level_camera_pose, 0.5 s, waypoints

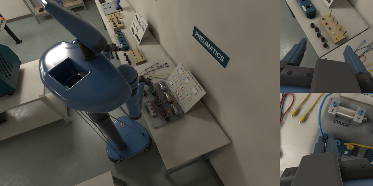R -9 1232 968, 37 82 44, 76 0 -64, 11. L -325 997 1266, 26 64 72, 94 0 -33, 94. Base. Camera 2134, -8 82 57, 100 10 0
R498808492537582544576500436011 L419749567526564572594500467094 B500500500

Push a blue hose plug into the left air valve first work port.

R497814492537582543577499436000 B500500501
